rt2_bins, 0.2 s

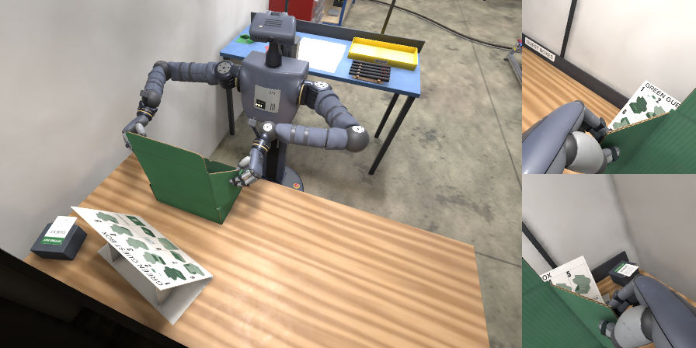R 600 -345 255, 59 64 -50, 73 -68 0, 0, tips 15 39 124, 20 53 125, 4 52 125, -12 51 121, -27 51 109. L 605 52 255, 60 -63 -50, -73 -69 0, 0, tips 15 -39 124, 20 -52 126, 4 -51 125, -13 -51 121, -27 -50 109. Base. Camera 1107 331 962, -61 -21 -76, -36 93 2

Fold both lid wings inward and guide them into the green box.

0 126 133 128 128 127 120 254 128 128 128 128 128 128 128 128 128 128 128 128 128 128 128 125 123 128 128 127 135 255 128 128 128 128 128 128 128 128 128 128 127 129 127 128 128 128 128 128
